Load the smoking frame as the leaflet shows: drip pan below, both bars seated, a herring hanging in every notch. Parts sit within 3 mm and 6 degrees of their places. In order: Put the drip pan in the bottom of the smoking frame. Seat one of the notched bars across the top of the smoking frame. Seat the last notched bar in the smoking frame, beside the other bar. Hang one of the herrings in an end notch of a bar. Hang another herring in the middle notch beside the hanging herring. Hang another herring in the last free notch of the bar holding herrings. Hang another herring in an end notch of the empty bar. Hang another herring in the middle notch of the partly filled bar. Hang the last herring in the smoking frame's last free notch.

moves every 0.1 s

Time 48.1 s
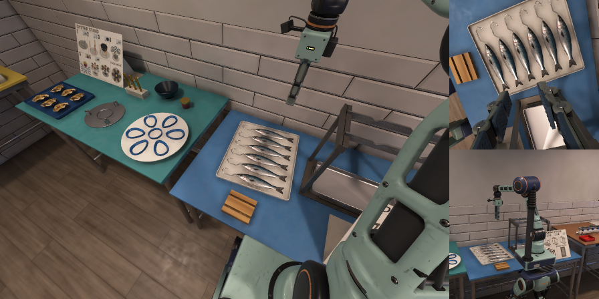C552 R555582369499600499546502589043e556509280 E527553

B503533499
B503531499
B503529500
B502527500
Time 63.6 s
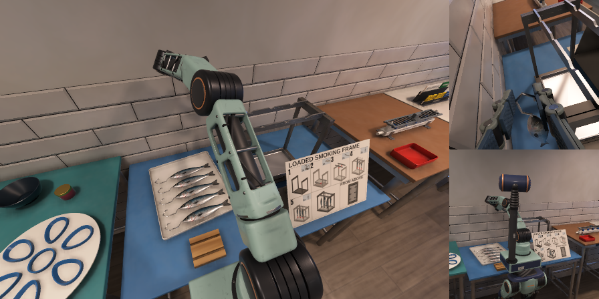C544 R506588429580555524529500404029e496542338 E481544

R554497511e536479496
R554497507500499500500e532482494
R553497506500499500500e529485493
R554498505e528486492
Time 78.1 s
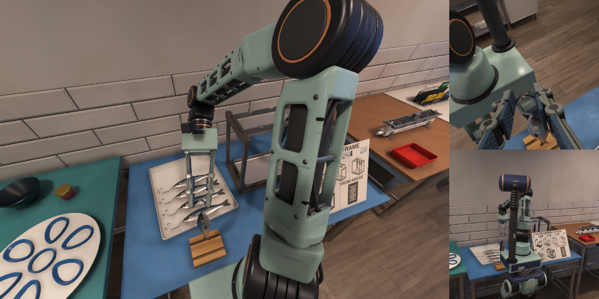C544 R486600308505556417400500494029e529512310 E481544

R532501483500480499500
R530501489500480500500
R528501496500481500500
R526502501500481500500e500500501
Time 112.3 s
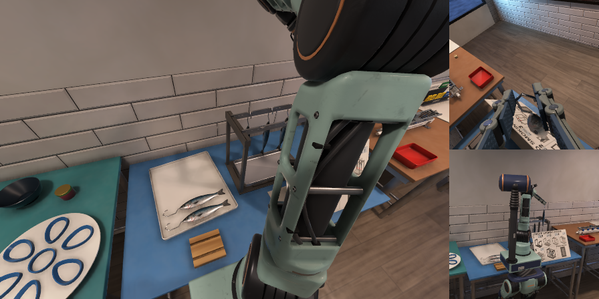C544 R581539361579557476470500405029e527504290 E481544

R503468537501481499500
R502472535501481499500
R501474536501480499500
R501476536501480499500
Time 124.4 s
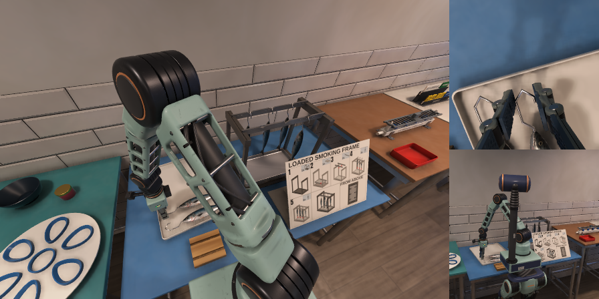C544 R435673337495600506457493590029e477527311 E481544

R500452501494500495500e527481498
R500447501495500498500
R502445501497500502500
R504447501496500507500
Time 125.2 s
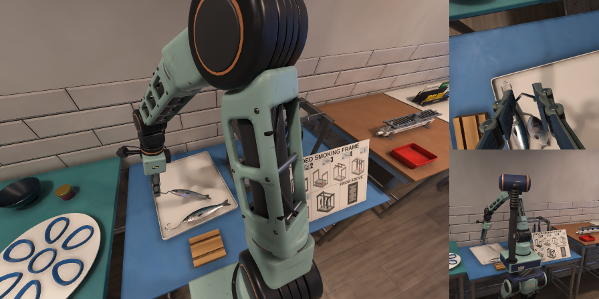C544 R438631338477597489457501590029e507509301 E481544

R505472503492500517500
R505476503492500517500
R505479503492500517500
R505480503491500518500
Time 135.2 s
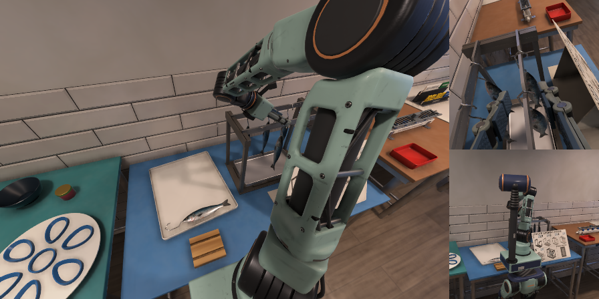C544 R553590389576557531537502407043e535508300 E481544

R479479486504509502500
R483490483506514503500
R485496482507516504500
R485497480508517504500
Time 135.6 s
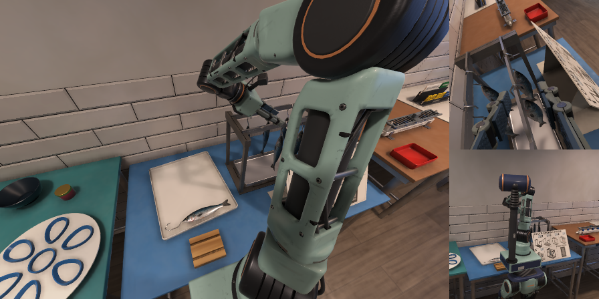C544 R545586381578559521517512402043e531507298 E481544

R484499478508517504500
R484503479507517504500
R484505478507517504500e499504508
R484507478507517504500e500503507
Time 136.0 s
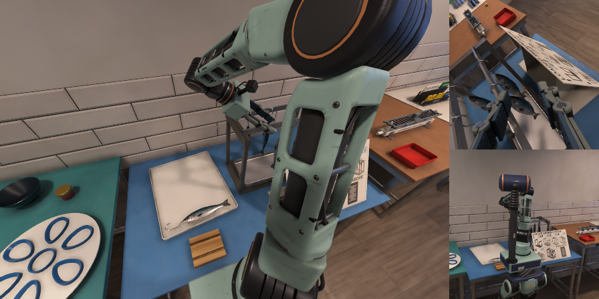C544 R538587371578562508491524403043e529508300 E481544

R484508478507516504500
R483509479507516504500
R483510479507517504500
R483511479507517505500
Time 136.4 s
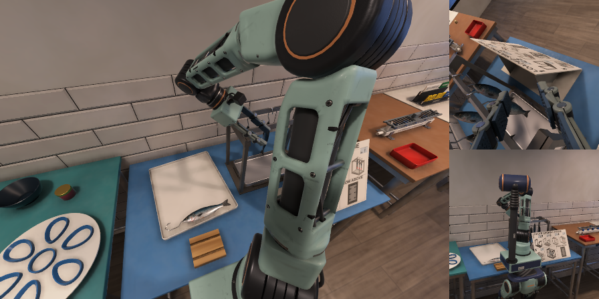C544 R530591362575566496466534412043e527508302 E481544

R482512479507517505500
R481512479507516504500
R480513481507516504500
R479514482507516505500
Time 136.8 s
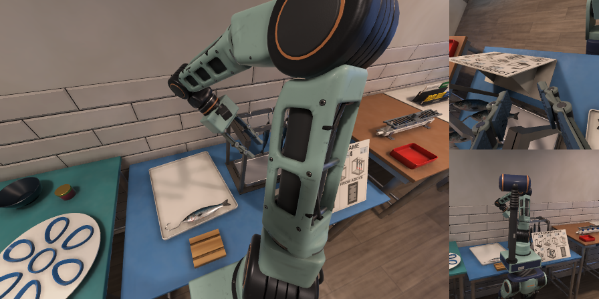C544 R521597353568572486444540428043e526509303 E481544

R478515483507517505500
R477516484506517505500e500503506
R476519486507517505500e500503507
R476520488507516505500e499503506
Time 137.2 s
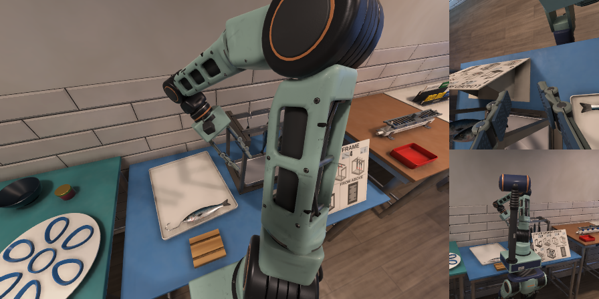C544 R511604346559578478425543449043e524510305 E481544

R474521488507516505500
R474521489507516506500
R474521490507517506500
R475522490507517505500
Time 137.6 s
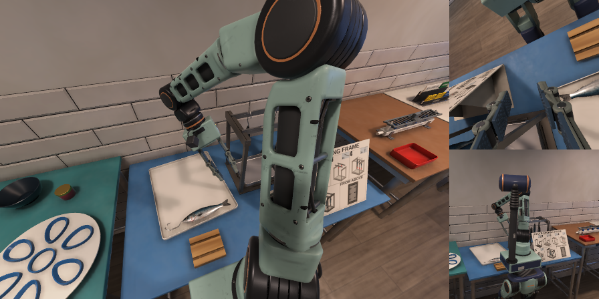C544 R500613342547584474412541475043e523511307 E481544

R474522490507516505500
R474522489507516505500
R474521489507516506500
R474521491508516506500
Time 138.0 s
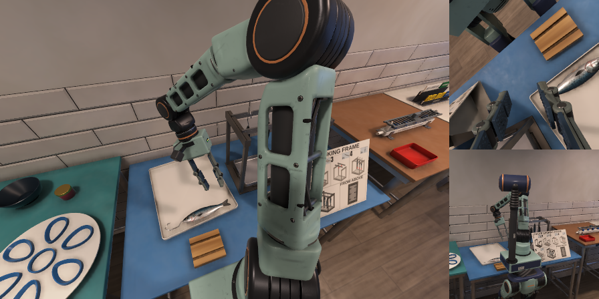C544 R488623337534590474407536501043e521511309 E481544

R474521490508517505500e498500501
R474522490507517505500
R475522491507516506500
R474521490507516506500
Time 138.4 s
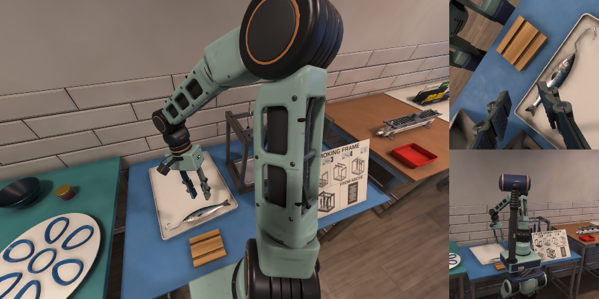C544 R477633333521595477408527529043e519512309 E481544

R474521490507516505500
R474522491507516505500
R474521491508516505500
R475521490508516505500
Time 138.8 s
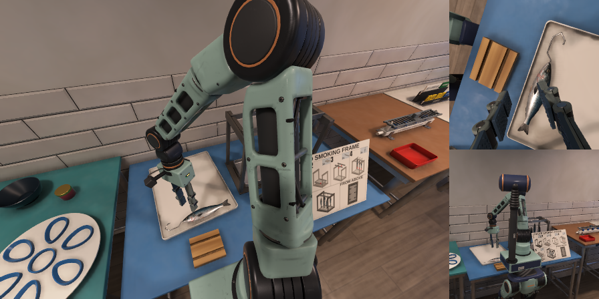C544 R465643328510598485417517553043e514512310 E481544

R475521490507516505500
R475521491507517505500
R474522491508517506500
R475521491508516506500
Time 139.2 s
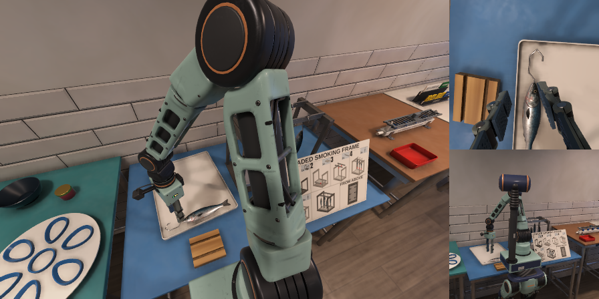C544 R454653324500600495432504574043e506513309 E481544

R477520492507516505500
R478521492507516505500
R480524493507516505500e465507489
R482525495507514504500
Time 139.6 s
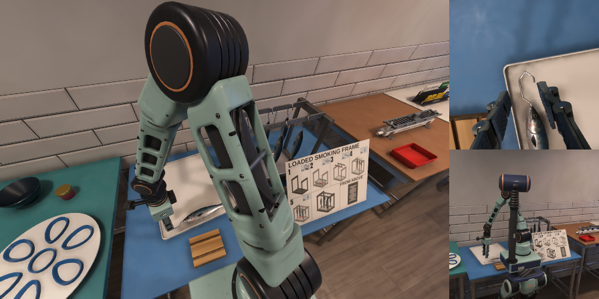C544 R445663321493600506452491587043e492516306 E481544

R489524498504509502500
R495521500502504501500
R499513502
hold
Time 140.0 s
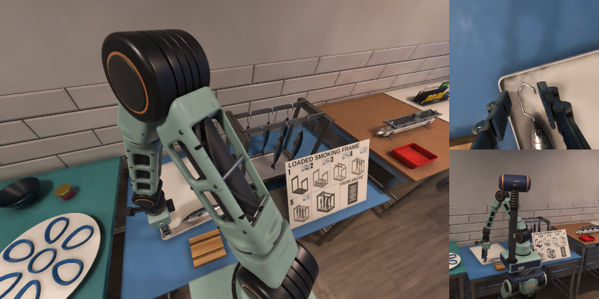C544 R442670321492599509457488590043e481520303 E481544

hold
hold
R499508501500500500497e489505496
R498516502e480510496
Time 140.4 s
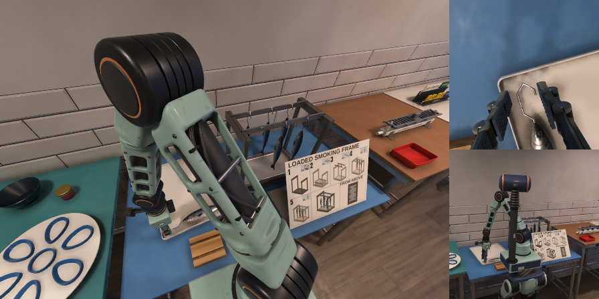C544 R442673322492599509457488590040e478521302 E481544

R498519502500500500496
R499516502
R500509501
hold
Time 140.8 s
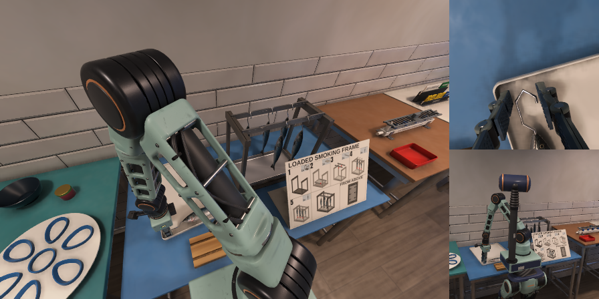C544 R442678322492599509457488590039e472526303 E481544

R500500500
hold
hold
R500500500501500500487
hold
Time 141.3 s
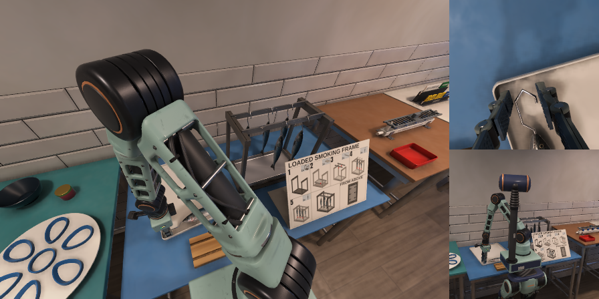C544 R442678322492599510457488589037e471526302 E481544

hold
hold
hold
hold
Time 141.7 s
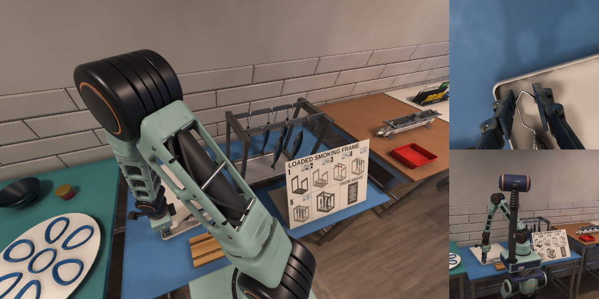C544 R442678322492599510457488589029e471526301 E481544

R500488501497500498500
R500473501494500496500
R499459502493500495500
R499451500494500495500
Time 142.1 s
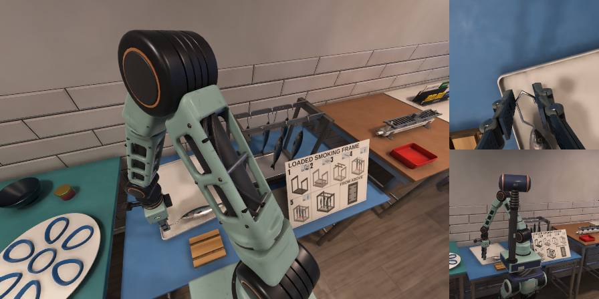C544 R441665323498600502457497590029e483521306 E481544

R500446500495500498500
R502445501496499502500
R503445502495499507500
R505449502494500511500
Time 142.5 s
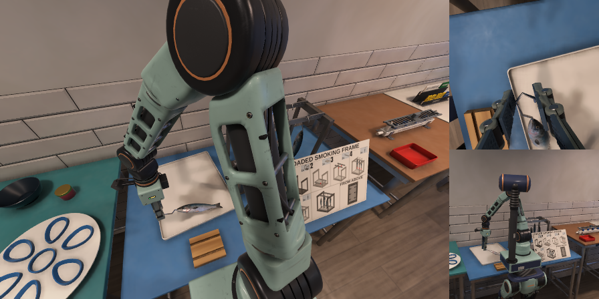C544 R443641323491600496456500590029e501510299 E481544

R506456502492500515500
R505462502491500517500
R505468503491500517500
R505472503491500517500
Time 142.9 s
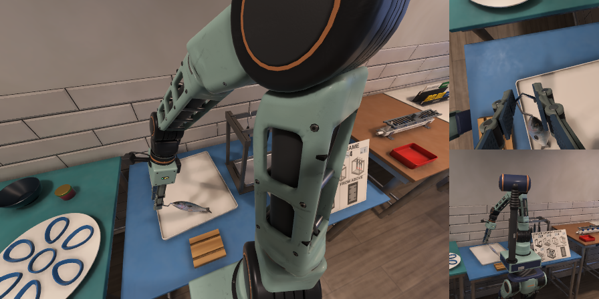C544 R445625324467593484457500590029e515504289 E481544

R505475503491500517500
R504478503492500517500
R504480503492500517500
R505480503492500517500
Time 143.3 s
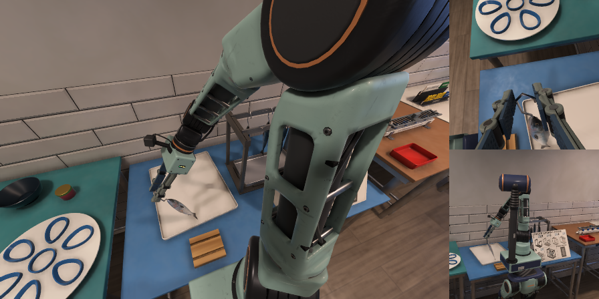C544 R447616325444578473457500590029e521503287 E481544

R504475502492500517500
R503468502492499517500
R506466500492496515500
R511470498493493512500
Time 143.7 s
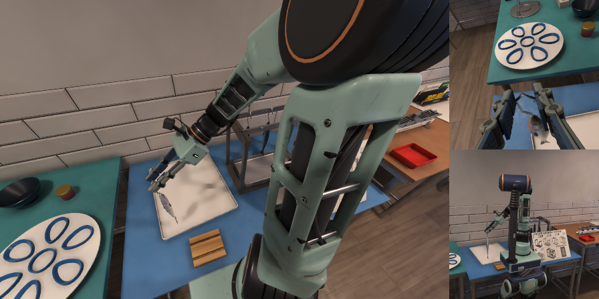C544 R449602325429559463454500589029e524504289 E481544

R517482495496488507500
R524493491499483502500
R529499489500480500500
R532500488500480500500
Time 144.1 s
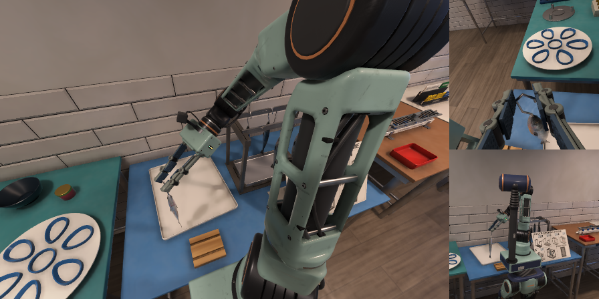C544 R460598321438556445433499574029e527506294 E481544

R533501488500481500500
R534501487500481500500
R534500487500480500500
R534500486500480499500
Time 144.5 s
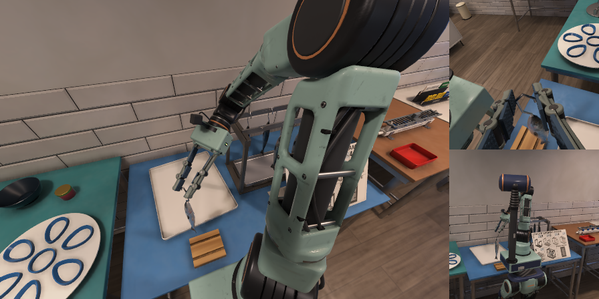C544 R475598316456555429415499552029e529507298 E481544

R535501487500480499500
R535501487500480499500
R535502488500480500500
R535502488500480500500
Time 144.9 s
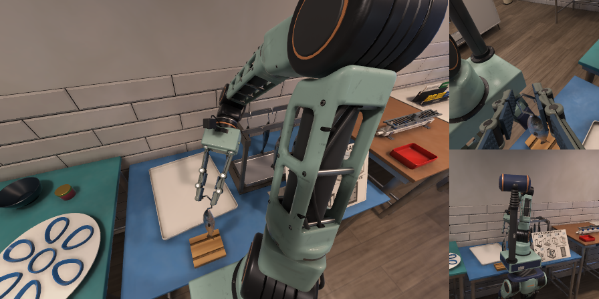C544 R491599310478555420403499526029e530508300 E481544

R534503489500481499500
R534504491500480499500
R533504494500480500500
R532504497500481500500
